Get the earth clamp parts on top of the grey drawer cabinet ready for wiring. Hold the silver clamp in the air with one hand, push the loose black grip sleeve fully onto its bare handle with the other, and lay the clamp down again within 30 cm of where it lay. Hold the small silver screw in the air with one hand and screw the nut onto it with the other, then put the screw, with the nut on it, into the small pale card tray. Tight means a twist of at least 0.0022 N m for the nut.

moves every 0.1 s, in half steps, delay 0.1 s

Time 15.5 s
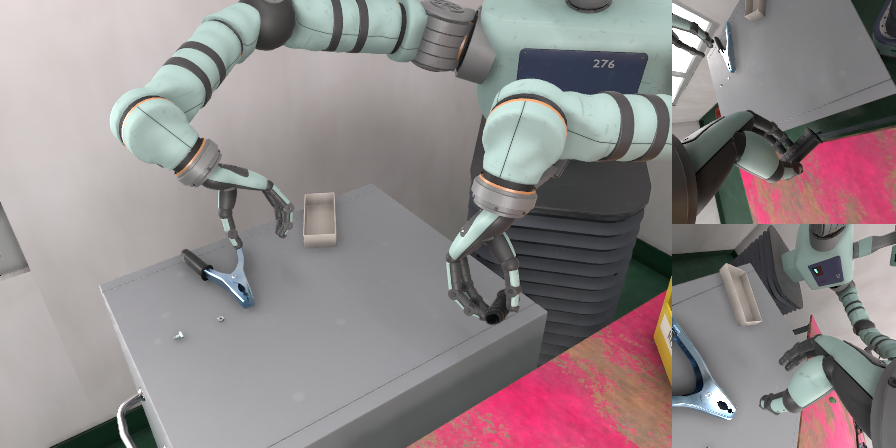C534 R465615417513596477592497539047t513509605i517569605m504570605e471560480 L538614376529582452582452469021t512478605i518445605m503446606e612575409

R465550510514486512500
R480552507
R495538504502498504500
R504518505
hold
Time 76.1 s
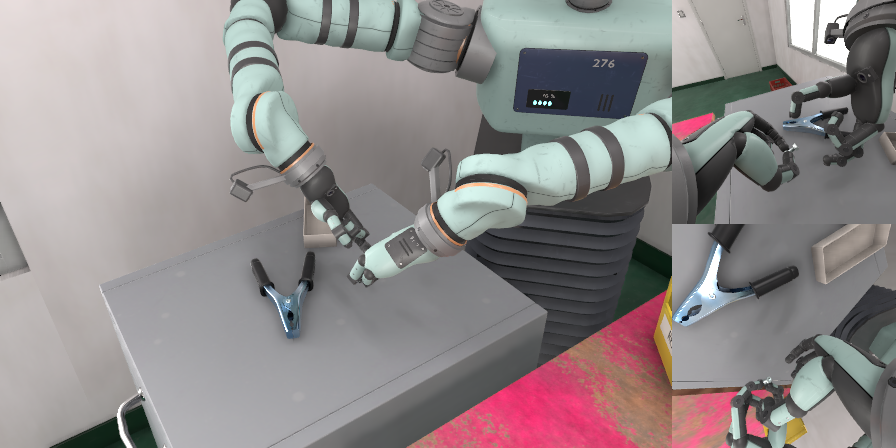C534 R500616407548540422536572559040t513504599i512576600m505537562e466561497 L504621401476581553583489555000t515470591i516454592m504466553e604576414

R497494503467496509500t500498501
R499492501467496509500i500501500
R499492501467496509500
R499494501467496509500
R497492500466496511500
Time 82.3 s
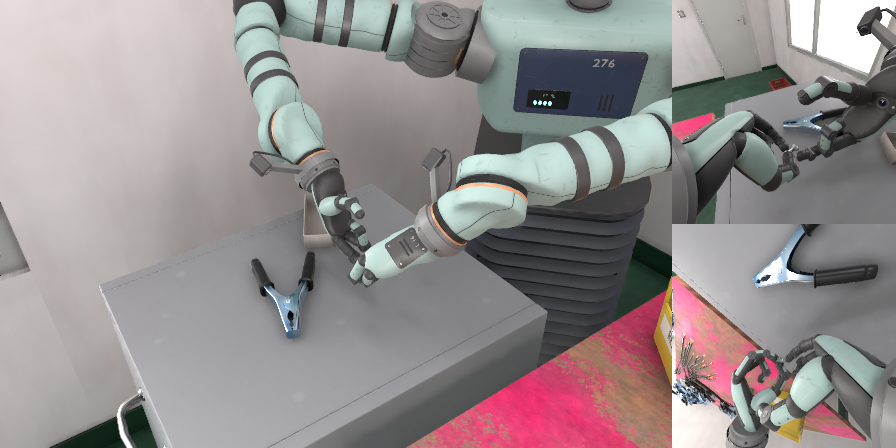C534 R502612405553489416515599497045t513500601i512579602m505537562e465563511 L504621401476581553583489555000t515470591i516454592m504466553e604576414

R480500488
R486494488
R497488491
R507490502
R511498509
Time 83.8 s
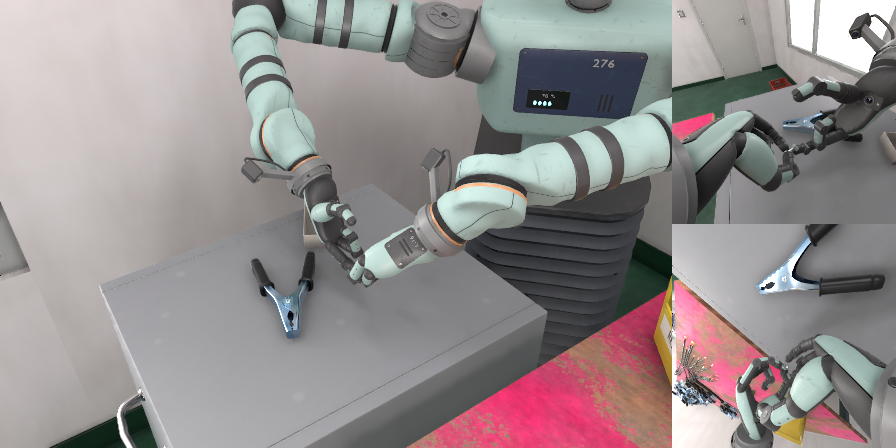C534 R499612403553489416515599497045t513500601i512579602m505537562e465564509 L504621401476581553583489555000t515470591i516454592m504466553e604576414

R506490503
R511498511
R514500512
R514496509
R515492507
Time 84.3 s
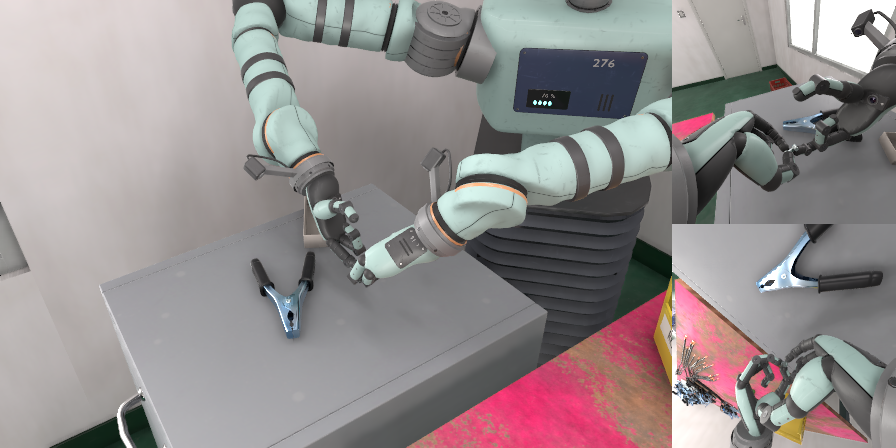C534 R501612404553489416515599497045t513500601i512579602m505537562e465563510 L504621401476581553583489555000t515470591i516454592m504466553e604576414

R514490506
R507496504
R499504504
R487506496
R480502486
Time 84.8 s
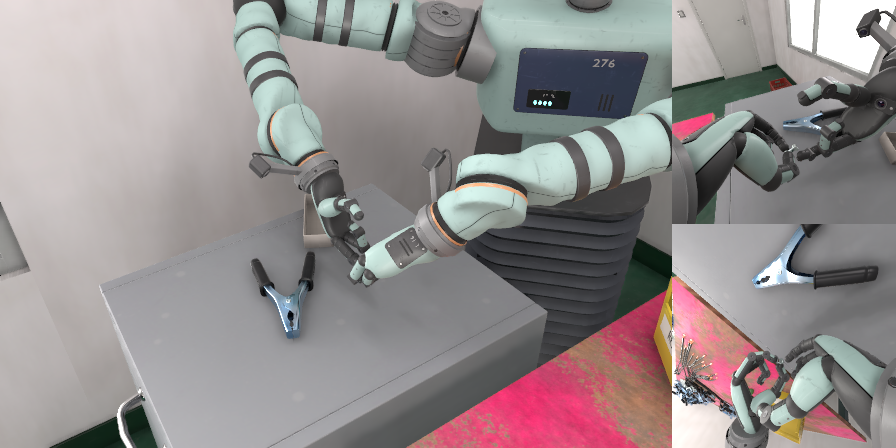C534 R502612405553489416515599497045t513500601i512579602m505537562e465563510 L504621401476581553583489555000t515470591i516454592m504466553e604576414

R487494487
R499486493
R507490502
R511498509
R513498510
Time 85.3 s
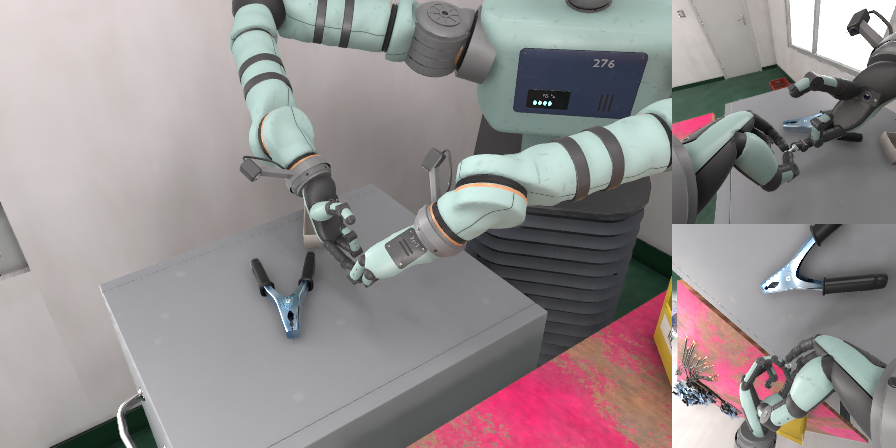C534 R500611403553489416515599497045t513500601i512579602m505537562e465563509 L504621401476581553583489555000t515470591i516454592m504466553e604576414

R513496510
R514492509
R514488506
R508496506
R501506504
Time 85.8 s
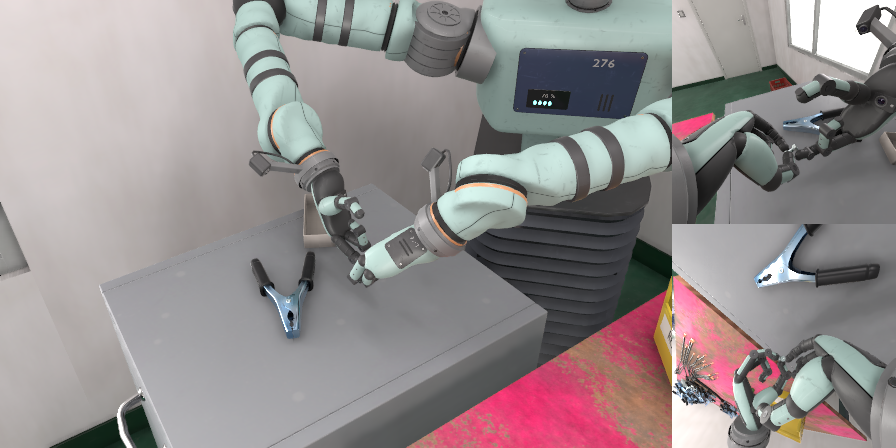C534 R503611405553489416515599497045t513500601i512579602m505537562e465563510 L504621401476581553583489555000t515470591i516454592m504466553e604576414

R489506494
R480500486
R486494488
R497488494
R507490502
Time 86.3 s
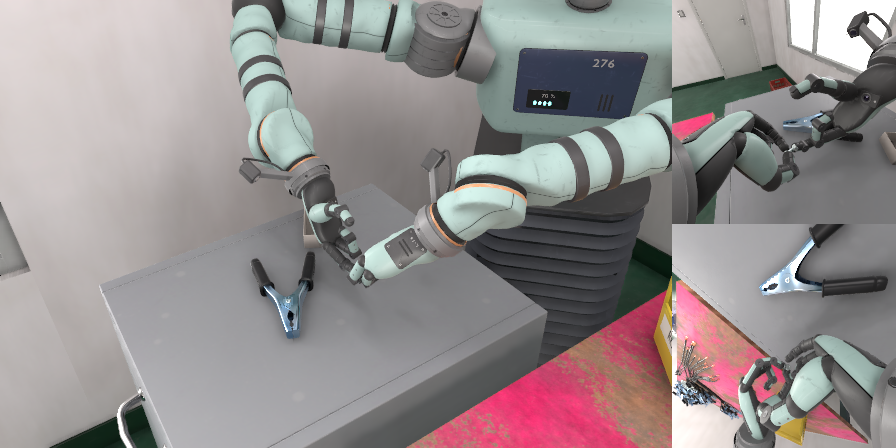C534 R499612403553489416515599497045t513500601i512579602m505537562e465564509 L504621401476581553583489555000t515470591i516454592m504466553e604576414

R511498509
R513500510
R514496509
R515490507
R514490506
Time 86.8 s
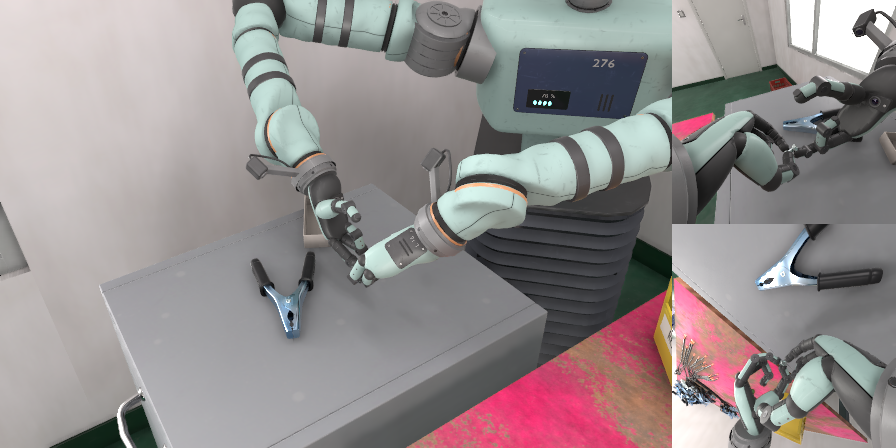C534 R502611405553489416515599497045t513500601i512579602m505537562e465563510 L504621401476581553583489555000t515470591i516454592m504466553e604576414

R508496506
R500504503
R487506496
R480502488
R487492487
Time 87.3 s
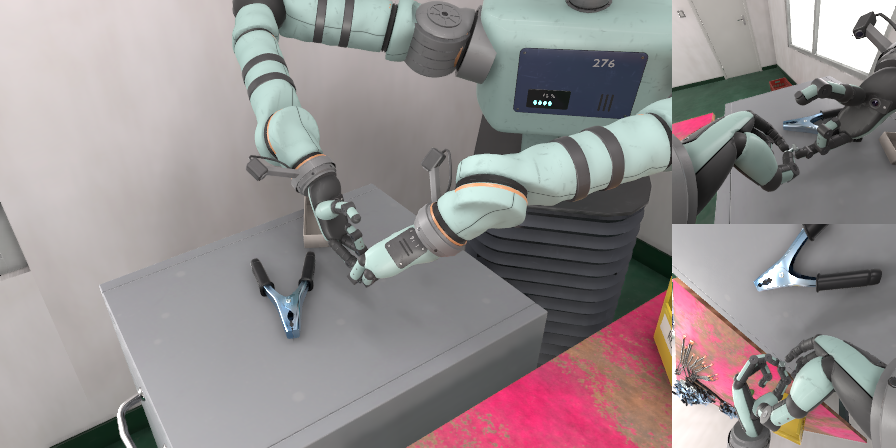C534 R501612404553489416515599497045t513500601i512579602m505537562e465564510 L504621401476581553583489555000t515470591i516454592m504466553e604576414

R497486491
R506492500
R511498509
R514498512
R514496512
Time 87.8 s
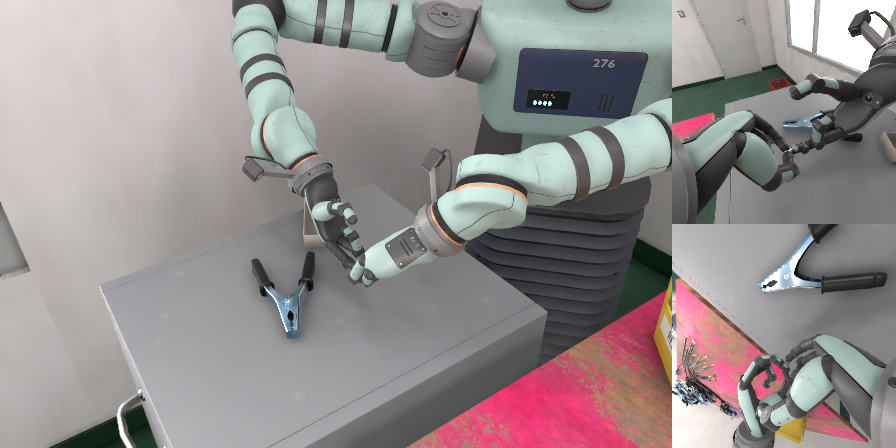C534 R500612404553489416515599497045t513500601i512579602m505537562e465564509 L504621401476581553583489555000t515470591i516454592m504466553e604576414

R514492509
R514490506
R508496506
R500504503
R489506494
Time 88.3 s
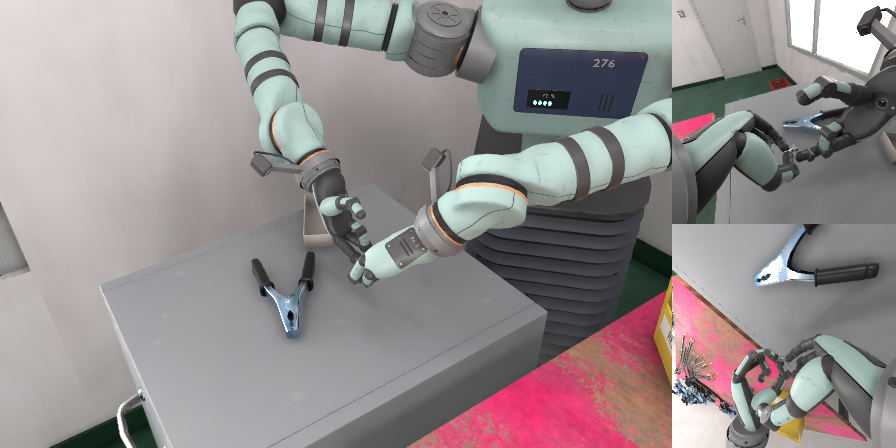C534 R503611405553489416515599497045t513500601i512579602m505537562e465563510 L504621401476581553583489555000t515470591i516454592m504466553e604576414

R480504488
R486498491
R497496497
hold
hold
R501490499
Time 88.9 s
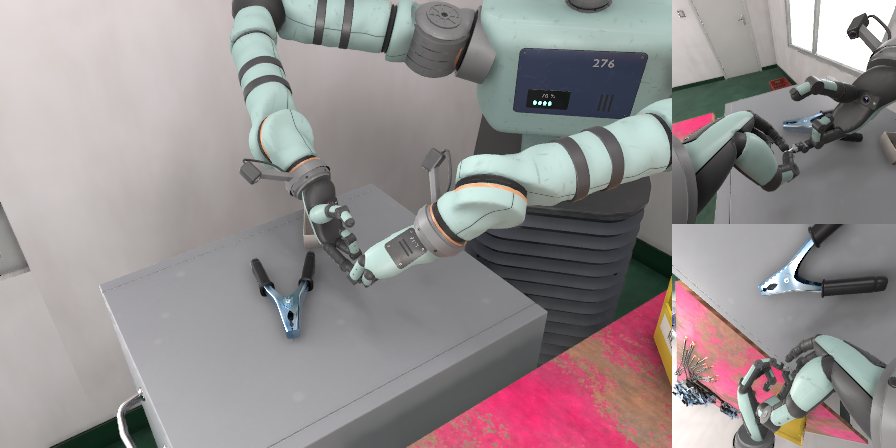C534 R499613403553489416515599497045t513500601i512579602m505537562e465564509 L504621401476581553583489555000t515470591i516454592m504466553e604576414

R503486497
R506490503
R511496509
R513498510
R514496509
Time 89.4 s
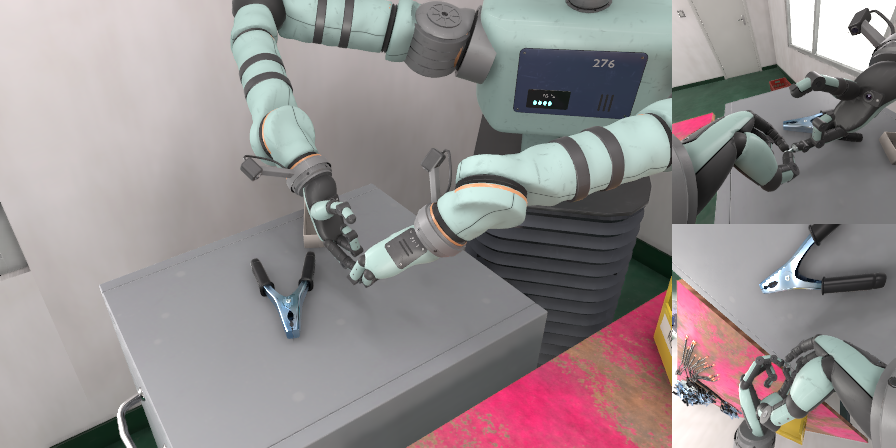C534 R500611404553489416515599497045t513500601i512579602m505537562e465564509 L504621401476581553583489555000t515470591i516454592m504466553e604576414

R515492507
R514490506
R508496506
R500506506
R487506496
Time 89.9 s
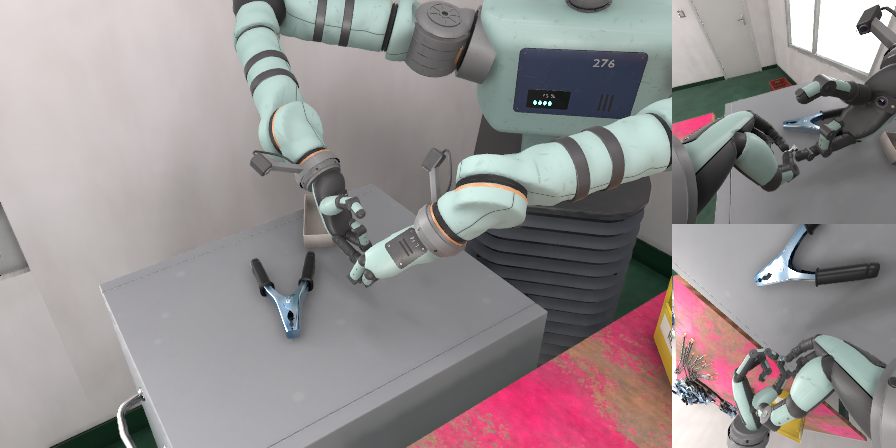C534 R503611405553489416515599497045t513500601i512579602m505537562e465563510 L504621401476581553583489555000t515470591i516454592m504466553e604576414

R480500486
R487494487
R497488494
R506490503
R511498509
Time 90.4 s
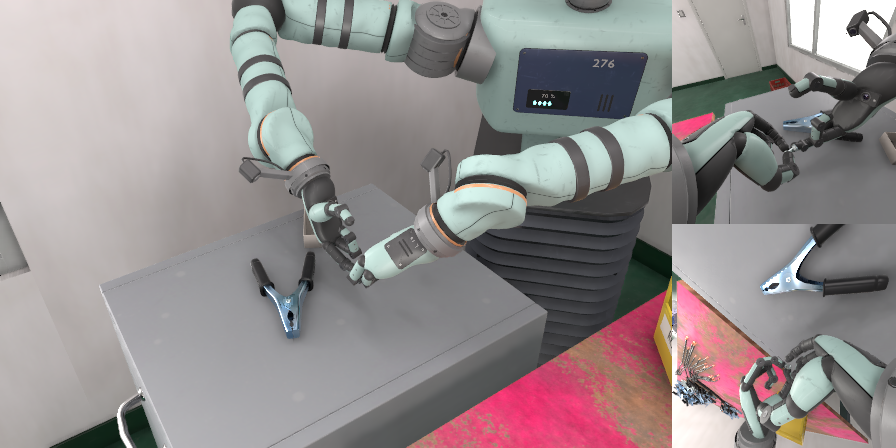C534 R499611403553489416515599497045t513500601i512579602m505537562e465564509 L504621401476581553583489555000t515470591i516454592m504466553e604576414

R513500510
R514496509
R515492507
R514490506
R508496506
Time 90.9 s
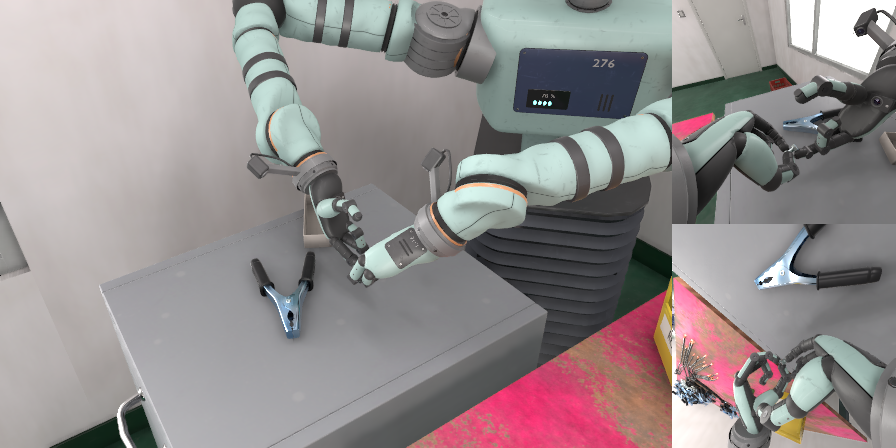C534 R502611405553489416515599497045t513500601i512579602m505537562e465563510 L504621401476581553583489555000t515470591i516454592m504466553e604576414

R500504503
R487506496
R480502488
R487492487
R499486493
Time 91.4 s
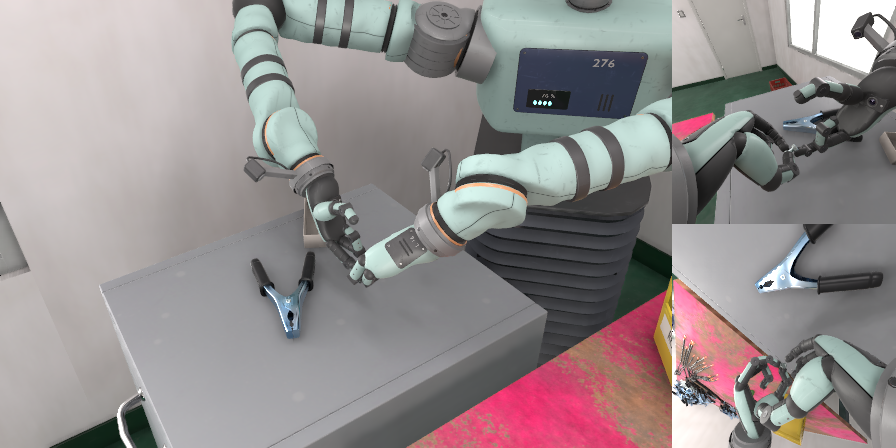C534 R500612404553489416515599497045t513500601i512579602m505537562e465564509 L504621401476581553583489555000t515470591i516454592m504466553e604576414

R507490502
R511498509
R513500510
R513496510
R514490509
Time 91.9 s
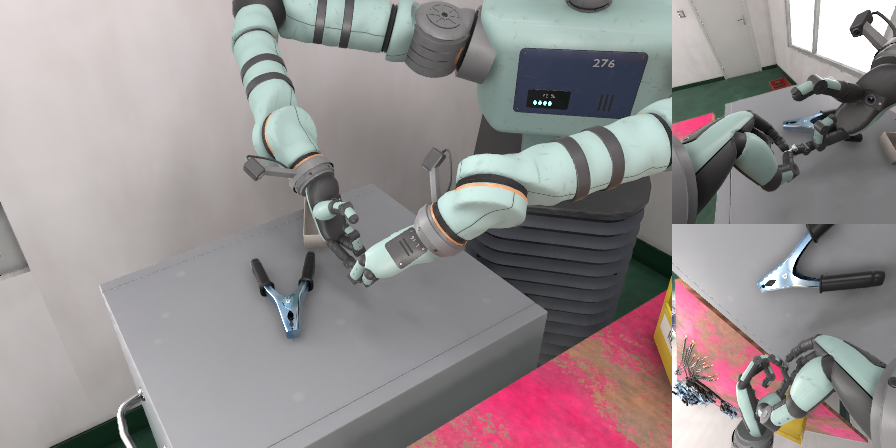C534 R501612404553489416515599497045t513500601i512579602m505537562e465564510 L504621401476581553583489555000t515470591i516454592m504466553e604576414

R514490506
R508498506
R500506503
R487506496
R480502488
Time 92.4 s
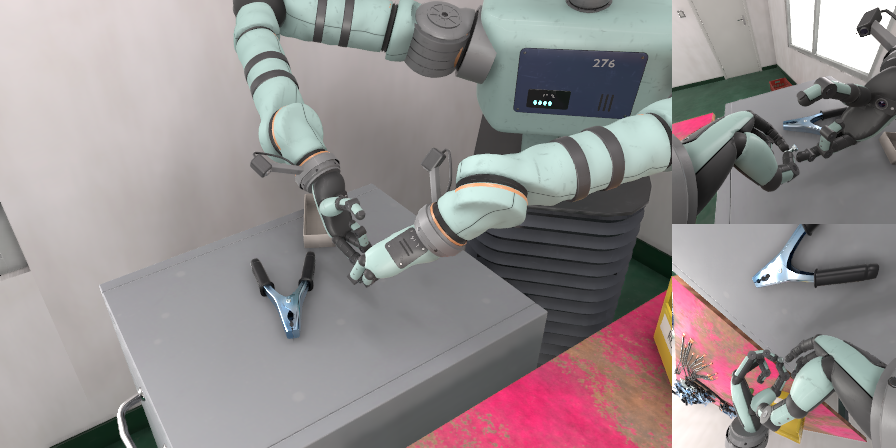C534 R502612405553489416515599497045t513500601i512579602m505537562e465564510 L504621401476581553583489555000t515470591i516454592m504466553e604576414

R487492487
R499486493
R507490502
R511498509
R513498510
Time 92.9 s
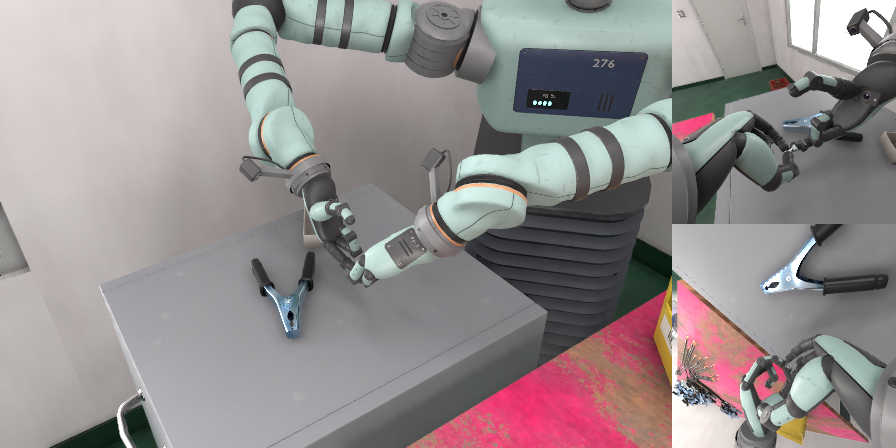C534 R500611403553489416515599497045t513500601i512579602m505537562e465564509 L504621401476581553583489555000t515470591i516454592m504466553e604576414

R513496510
R515492507
R514490506
R508496506
R500506503
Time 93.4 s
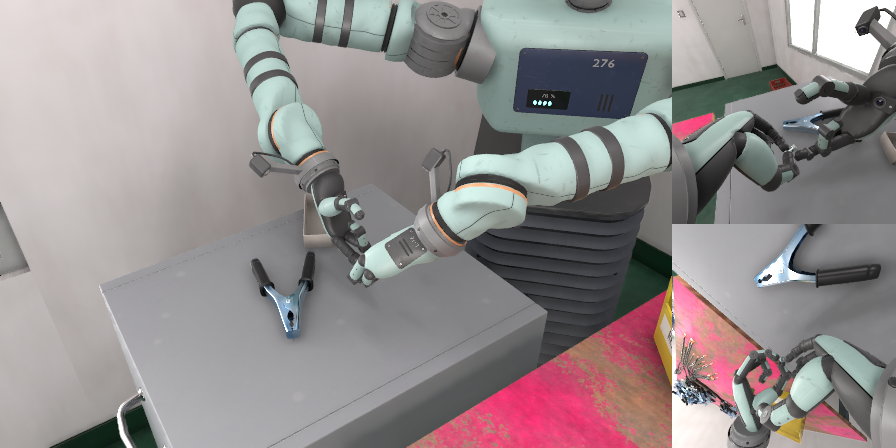C534 R503611405553489416515599497045t513500601i512579602m505537562e465563510 L504621401476581553583489555000t515470591i516454592m504466553e604576414

R487506496
R480502488e500502480
R487500490e500500483
R497496497
hold
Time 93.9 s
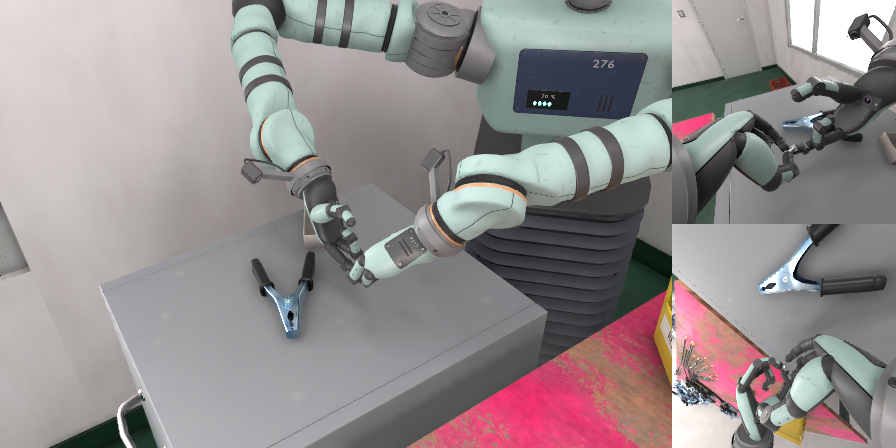C534 R500613403553489416515599497045t513500601i512579602m505537562e465564509 L504621401476581553583489555000t515470591i516454592m504466553e604576414

hold
R500488500
R500484497
R504490501
R511498509
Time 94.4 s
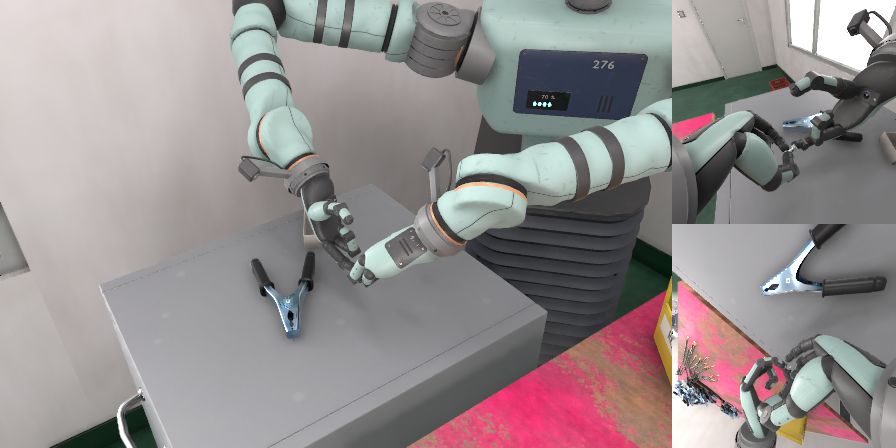C534 R499611403553489416515599497045t513500601i512579602m505537562e465563509 L504621401476581553583489555000t515470591i516454592m504466553e604576414

R514498512
R513496510
R515492507
R514490506
R508496506
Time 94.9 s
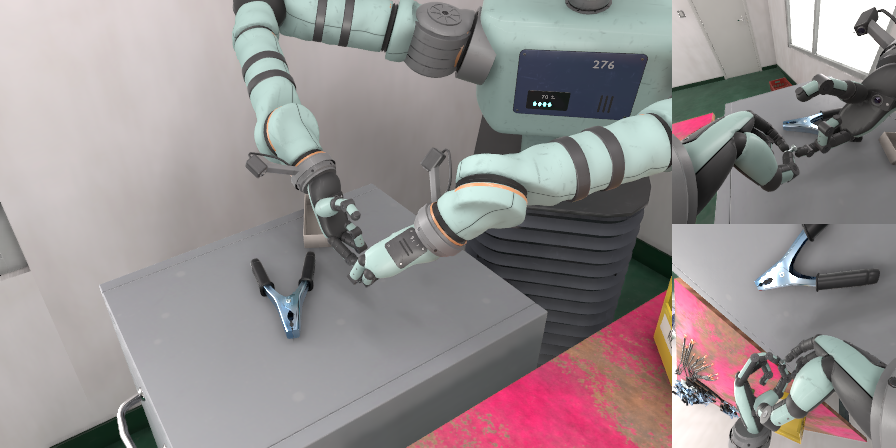C534 R502611405553489416515599497045t513500601i512579602m505537562e465563510 L504621401476581553583489555000t515470591i516454592m504466553e604576414

R500504503
R487504496
R480502488
R487494487
R499486493
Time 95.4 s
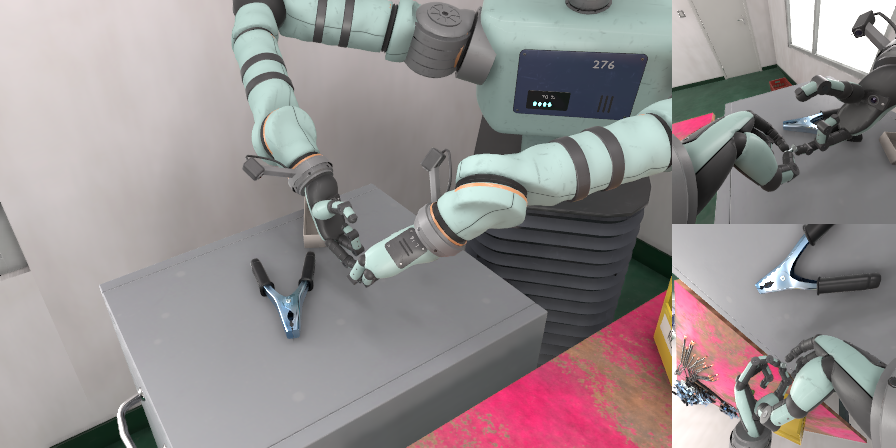C534 R499612404553489416515599497045t513500601i512579602m505537562e465563510 L504621401476581553583489555000t515470591i516454592m504466553e604576414

R507490502
R511498509
R513498510
R514496509
R515492507
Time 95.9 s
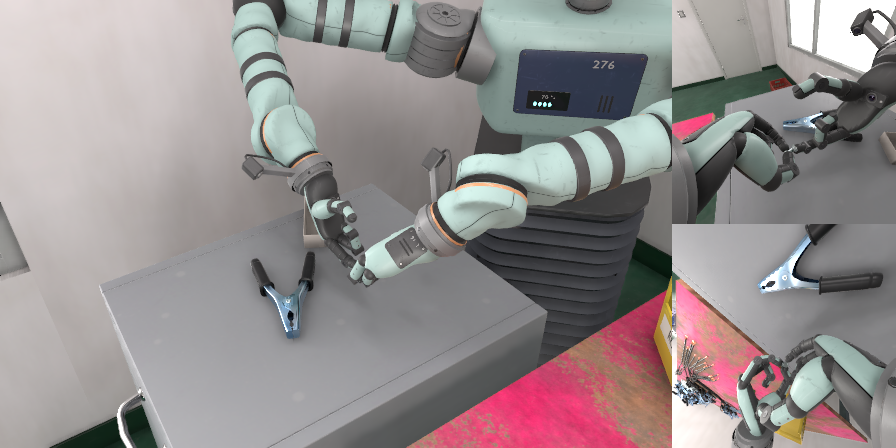C534 R500611404553489416515599497045t513500601i512579602m505537562e465563510 L504621401476581553583489555000t515470591i516454592m504466553e604576414

R513490507
R507496507
R500506503
R489506494
R479500487
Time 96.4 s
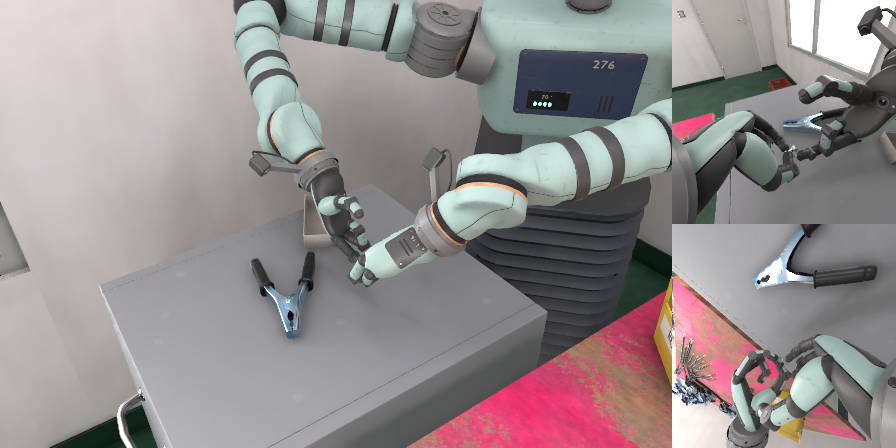C534 R502612406553489416515599497045t513500601i512579602m505537562e465563511 L504621401476581553583489555000t515470591i516454592m504466553e604576414

R486492488
R499488493
R507492502
R511498509
R514498512
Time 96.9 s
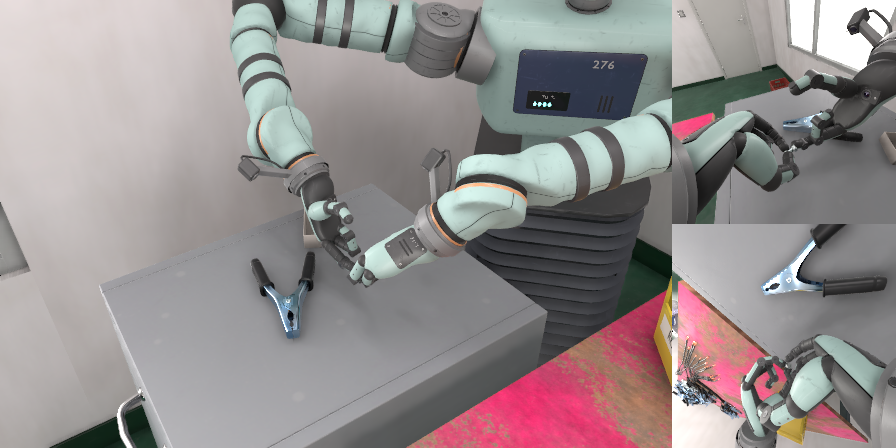C534 R499611403553489416515599497045t513500601i512579602m505537562e465563509 L504621401476581553583489555000t515470591i516454592m504466553e604576414

R514494509
R515490507
R514490506
R508498506
R499506504
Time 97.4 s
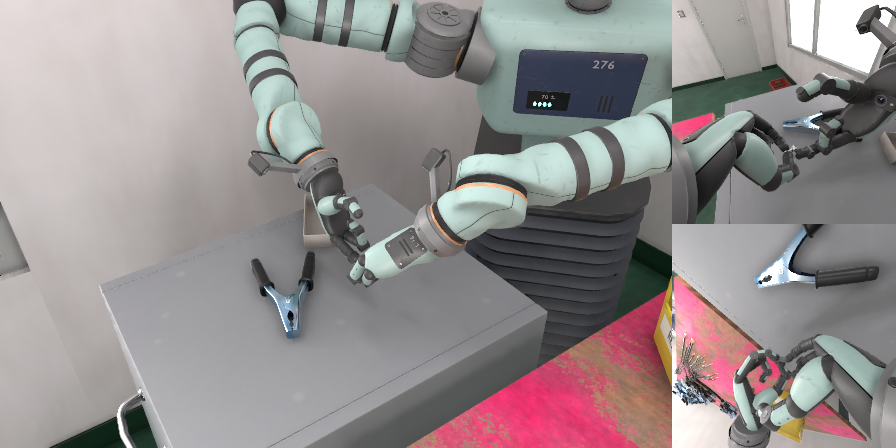C534 R502611405553489416515599497045t513500601i512579602m505537562e465563511 L504621401476581553583489555000t515470591i516454592m504466553e604576414

R487506496
R480500486
R487492487
R499488493
R507492502
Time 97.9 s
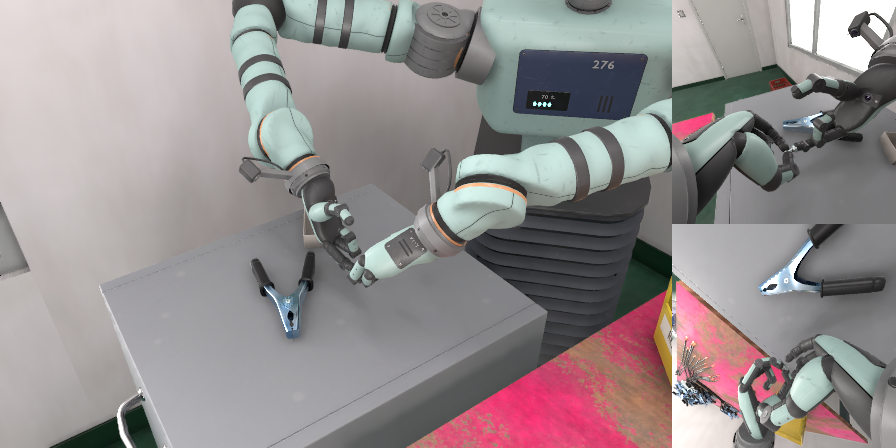C534 R499612403553489416515599497045t513500601i512579602m505537562e465564509 L504621401476581553583489555000t515470591i516454592m504466553e604576414

R511498509
R514498512
R513496510
R514492509
R514490506
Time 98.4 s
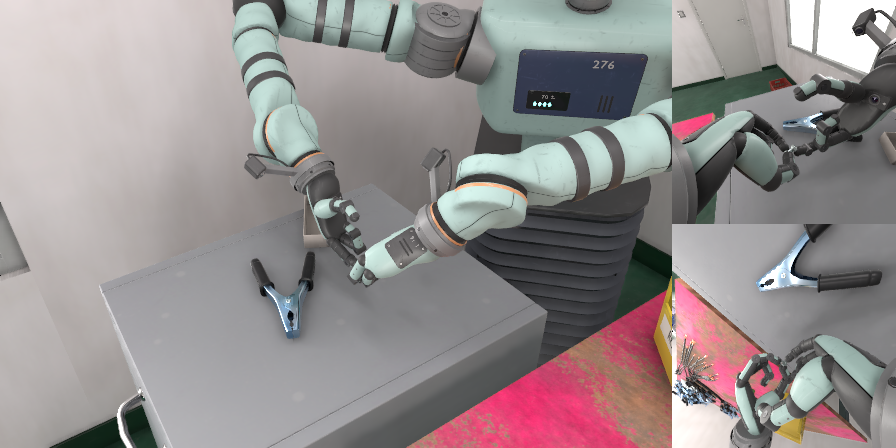C534 R501611405553489416515599497045t513500601i512579602m505537562e465563510 L504621401476581553583489555000t515470591i516454592m504466553e604576414

R508496506
R500504503
R489504494
R480502488
R486500491
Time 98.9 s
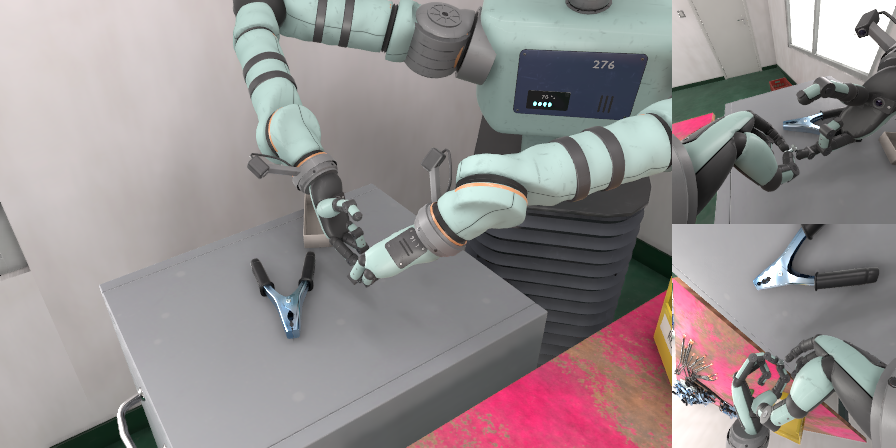C534 R501612405553489416515599497045t513500601i512579602m505537562e465563510 L504621401476581553583489555000t515470591i516454592m504466553e604576414

hold
hold
hold
R504490499
R504486496
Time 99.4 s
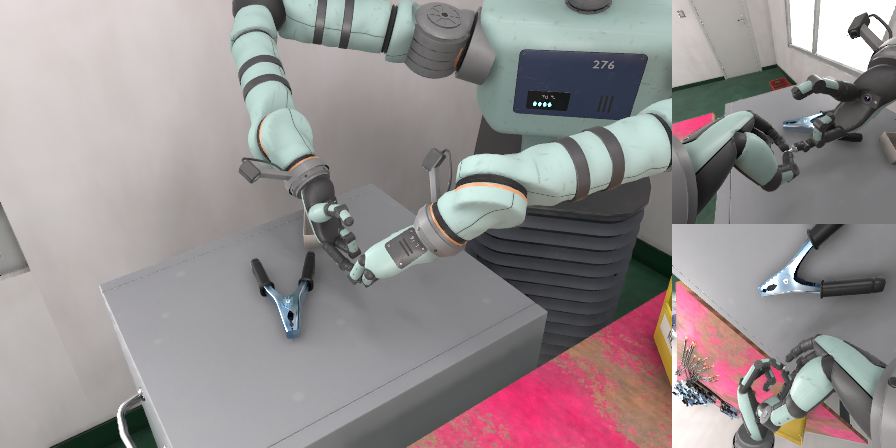C534 R499612404553489416515599497045t513500601i512579602m505537562e465564509 L504621401476581553583489555000t515470591i516454592m504466553e604576414

R506490500
R510496507
R513498510
R515496510
R515492507
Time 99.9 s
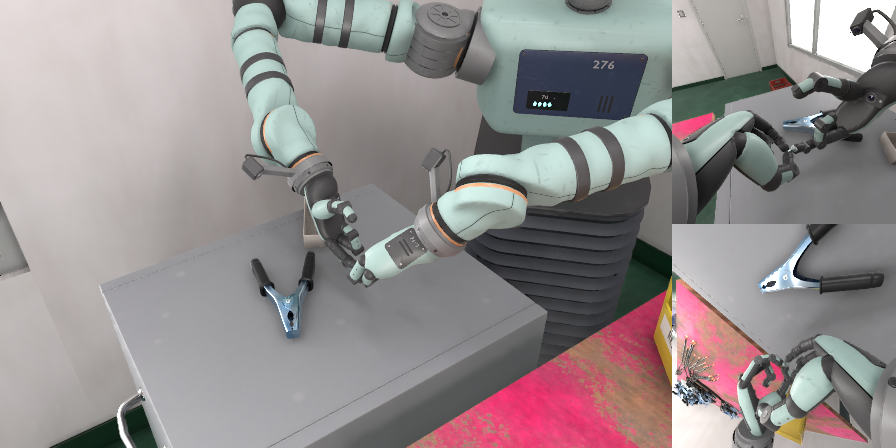C534 R500611404553489416515599497045t513500601i512579602m505537562e465563510 L504621401476581553583489555000t515470591i516454592m504466553e604576414

R511490506
R507498507
R501506504
R487508496
R479502487
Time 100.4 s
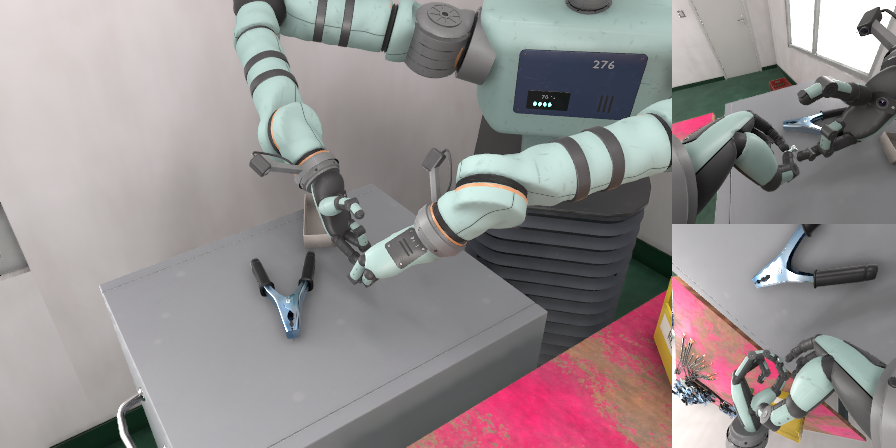C534 R502612405553489416515599497045t513500601i512579602m505537562e465563511 L504621401476581553583489555000t515470591i516454592m504466553e604576414

R487492487
R499486493
R507490502
R511496509
R513498510
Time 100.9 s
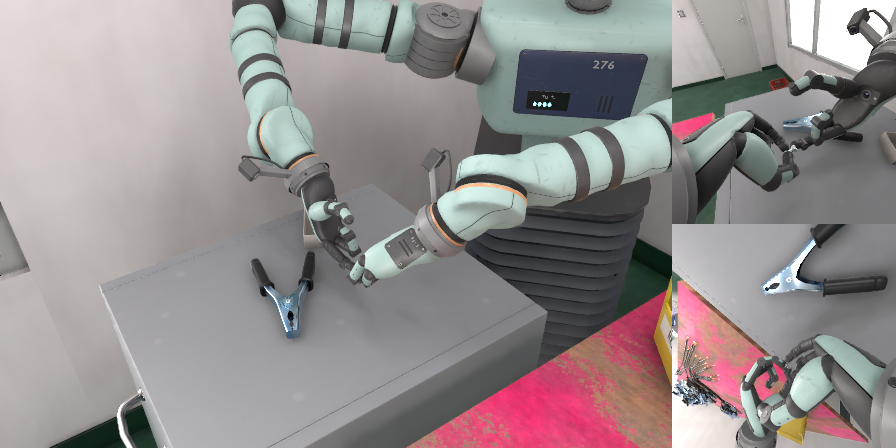C534 R499611403553489416515599497045t513500601i512579602m505537562e465564509 L504621401476581553583489555000t515470591i516454592m504466553e604576414

R514496509
R515492507
R514490506
R508496506
R500506506
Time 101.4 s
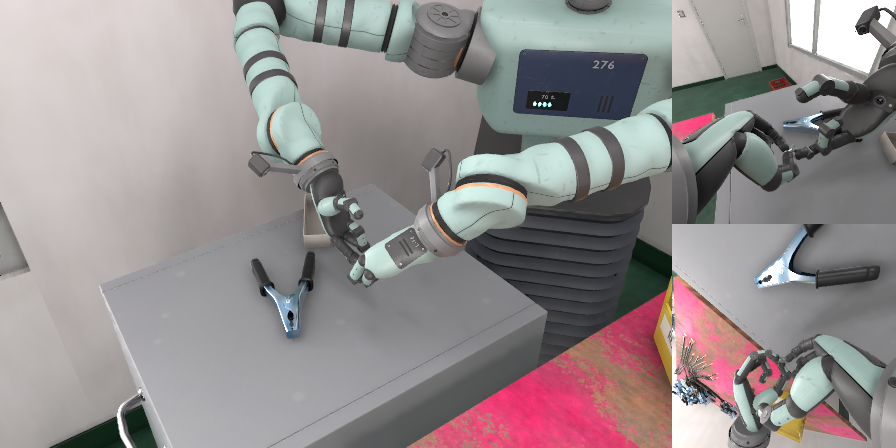C534 R502611405553489416515599497045t513500601i512579602m505537562e465563510 L504621401476581553583489555000t515470591i516454592m504466553e604576414

R487508496
R479502487
R487492487
R500484492
R507490502
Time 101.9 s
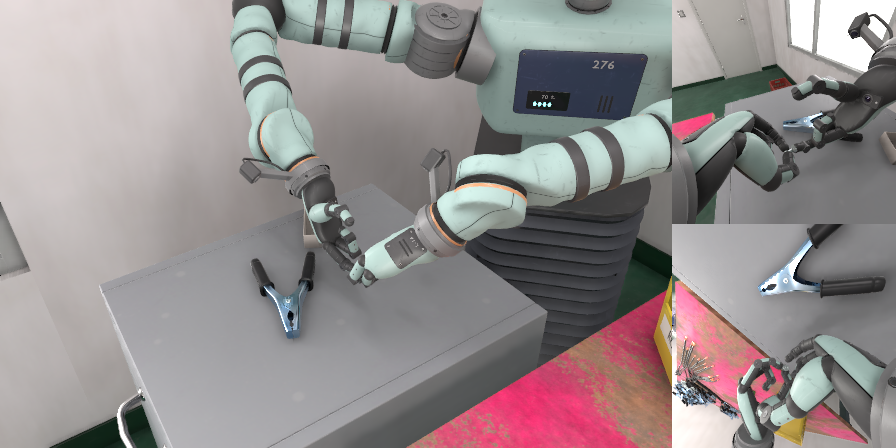C534 R499612403553489416515599497045t513500601i512579602m505537562e465564509 L504621401476581553583489555000t515470591i516454592m504466553e604576414

R511498509
R510498510
R510498507
hold
R504496501
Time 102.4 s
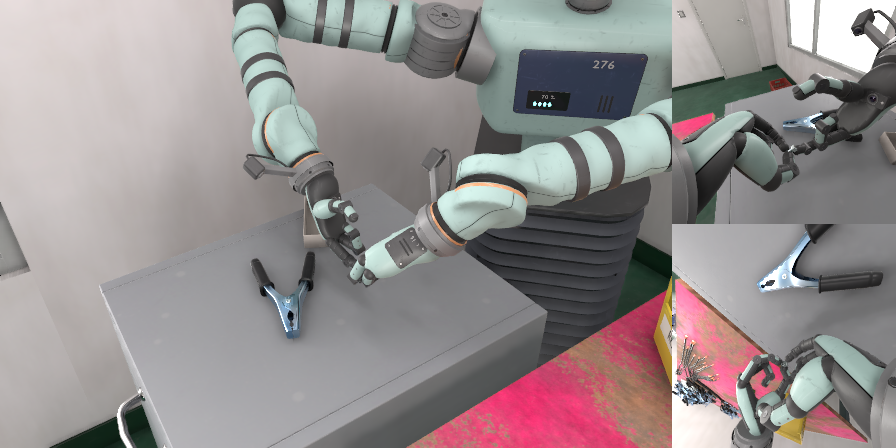C534 R501611404553489416515599497045t513500601i512579602m505537562e465564510 L504621401476581553583489555000t515470591i516454592m504466553e604576414

hold
hold
R507494504
R510492507
R511488506
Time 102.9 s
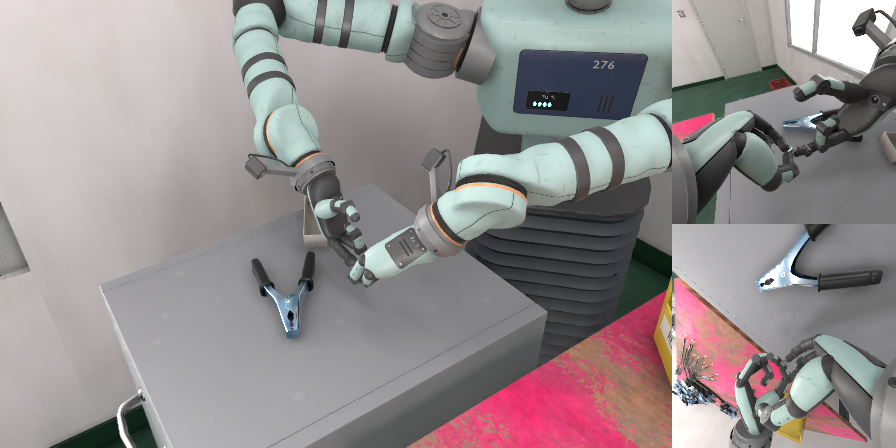C534 R501611404553489416515599497045t513500601i512579602m505537562e465564510 L504621401476581553583489555000t515470591i516454592m504466553e604576414

R510486504
R506498506
R500510506
R487510496
R476504484
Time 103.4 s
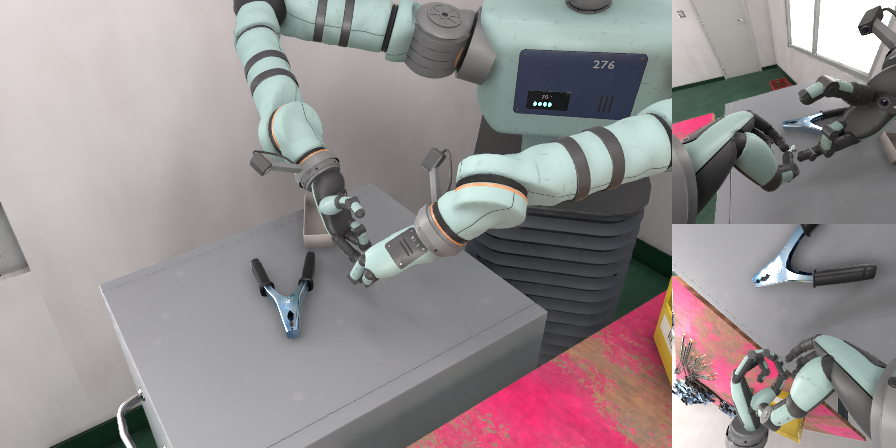C534 R502611406553489416515599497045t513500601i512579602m505537562e465563511 L504621401476581553583489555000t515470591i516454592m504466553e604576414

R485490484
R497480491
R506488500
R510498507
R511502509
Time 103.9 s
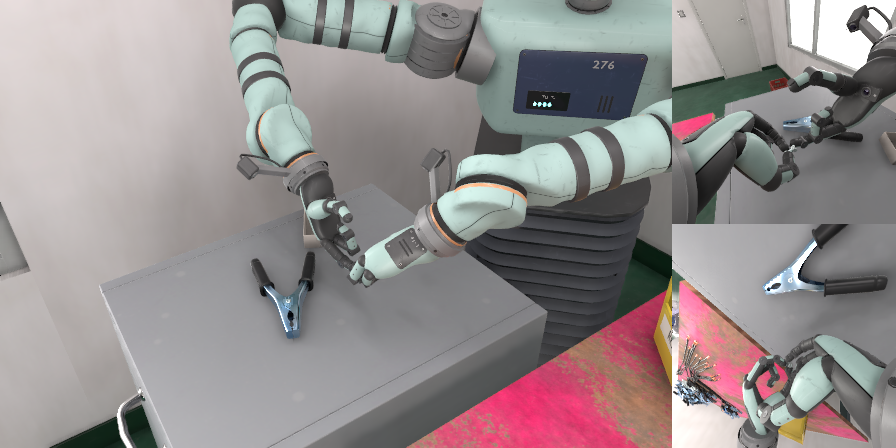C534 R499611403553489416515599497045t513500601i512579602m505537562e465564509 L504621401476581553583489555000t515470591i516454592m504466553e604576414

R514500509
R514496509
R514492509
R511488506
R510486504
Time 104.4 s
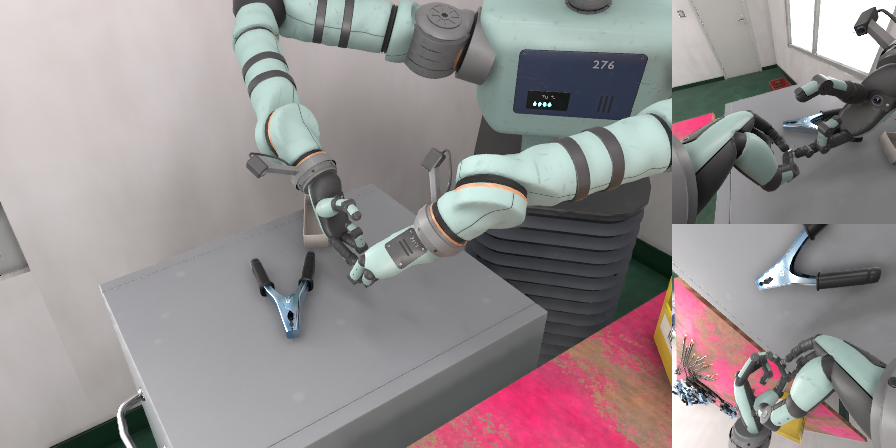C534 R502611405553489416515599497045t513500601i512579602m505537562e465563510 L504621401476581553583489555000t515470591i516454592m504466553e604576414

R506498506
R500510506
R487510496e499502484
R476502484
R485490484
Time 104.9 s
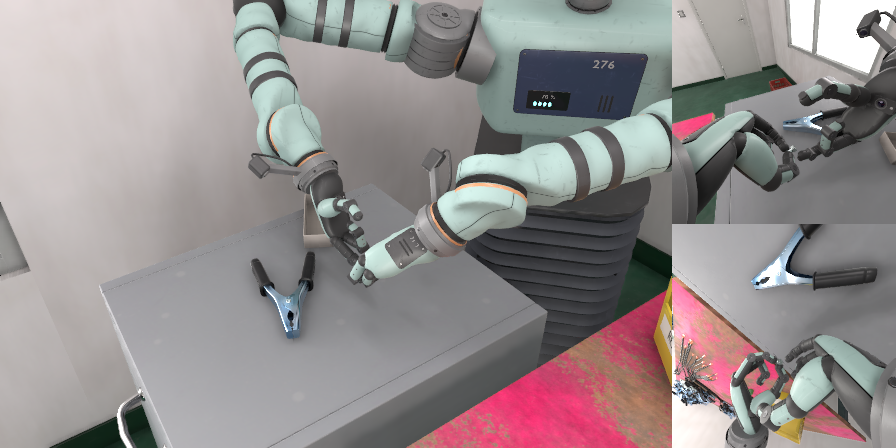C534 R501612405553489416515599497045t513500601i512579602m505537562e465563510 L504621401476581553583489555000t515470591i516454592m504466553e604576414

R497484491
R506488500
R508498506
R511502509
R514500509
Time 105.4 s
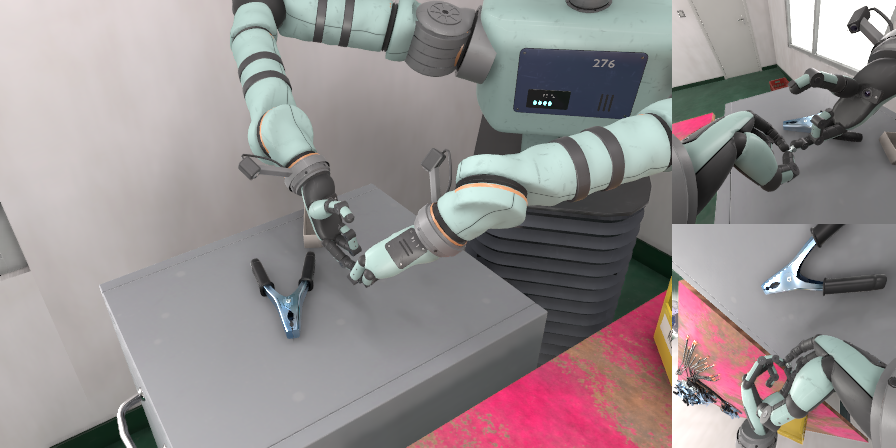C534 R499611403553489416515599497045t513500601i512579602m505537562e465563509 L504621401476581553583489555000t515470591i516454592m504466553e604576414

R514496509
R514492509
R513486507
R510486504
R506500506
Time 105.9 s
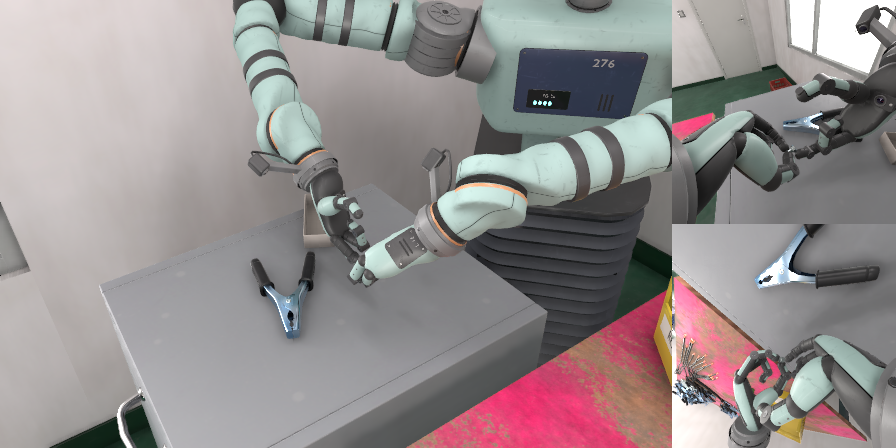C534 R502610405553489416515599497045t513500601i512579602m505537562e465562510 L504621401476581553583489555000t515470591i516454592m504466553e604576414

R500512506
R486510494
R476502484
R485490484
R497480491
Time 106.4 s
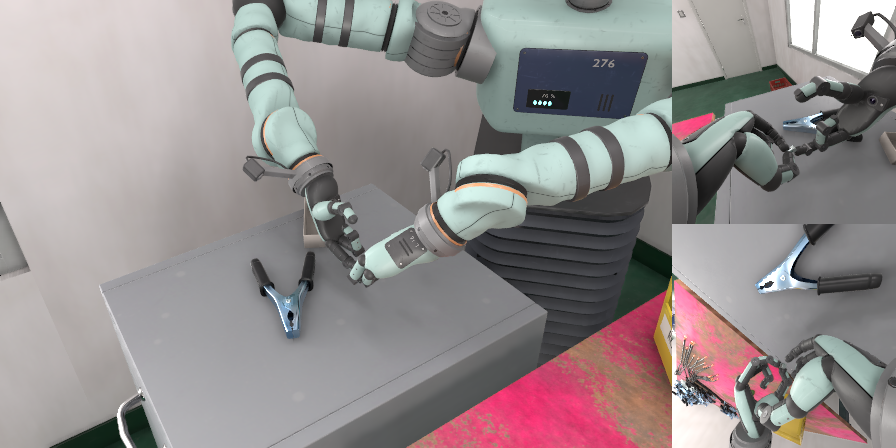C534 R500612404553489416515599497045t513500601i512579602m505537562e465563509 L504621401476581553583489555000t515470591i516454592m504466553e604576414

R507488502
R510500507
R511502509
R513500510
R514496509
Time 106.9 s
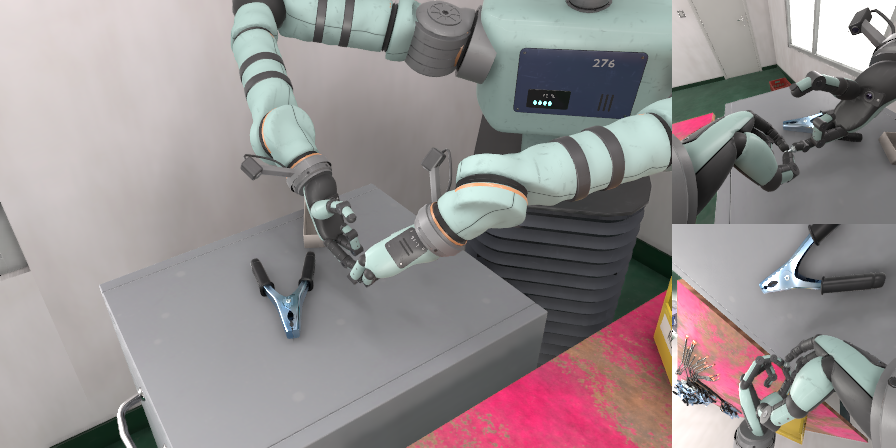C534 R500611404553489416515599497045t513500601i513579602m505537562e465563509 L504621401476581553583489555000t515470591i516454592m504466553e604576414

R515492507
R513488504
R510486504
R506498506
R500510506
